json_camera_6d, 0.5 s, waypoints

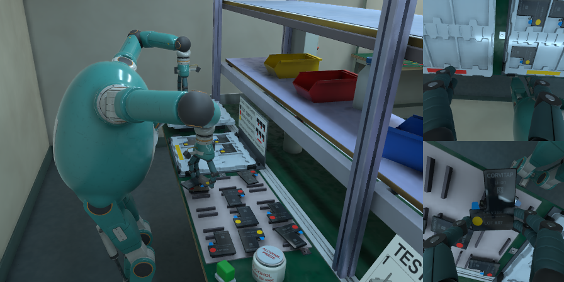R -30 136 1297, -3 91 41, -65 -33 68, 71, tips 0 -46 145, 12 42 147, -12 41 146. L -134 -226 1735, -2 91 42, 23 41 -88, 126, tips 0 75 145, 12 -74 147, -12 -74 147. Base. Camera 709, 1 -91 -40
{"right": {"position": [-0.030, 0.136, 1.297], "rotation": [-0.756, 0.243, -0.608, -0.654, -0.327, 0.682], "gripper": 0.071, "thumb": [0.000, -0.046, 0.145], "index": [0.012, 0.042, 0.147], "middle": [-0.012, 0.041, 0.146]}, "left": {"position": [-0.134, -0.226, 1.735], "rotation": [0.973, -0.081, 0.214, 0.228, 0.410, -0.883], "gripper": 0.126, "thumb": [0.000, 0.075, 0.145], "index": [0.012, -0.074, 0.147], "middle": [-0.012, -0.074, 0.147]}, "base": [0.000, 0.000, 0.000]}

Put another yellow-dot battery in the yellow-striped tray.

{"right": {"position": [-0.050, 0.084, 1.416], "rotation": [-0.980, -0.100, 0.172, 0.198, -0.411, 0.890], "gripper": 0.056, "thumb": [0.000, -0.036, 0.145], "index": [0.012, 0.034, 0.146], "middle": [-0.012, 0.034, 0.146]}, "left": {"position": [-0.134, -0.226, 1.735], "rotation": [0.973, -0.080, 0.215, 0.228, 0.409, -0.884], "gripper": 0.126, "thumb": [0.000, 0.075, 0.146], "index": [0.012, -0.073, 0.147], "middle": [-0.012, -0.073, 0.147]}, "base": [0.000, 0.000, 0.000]}
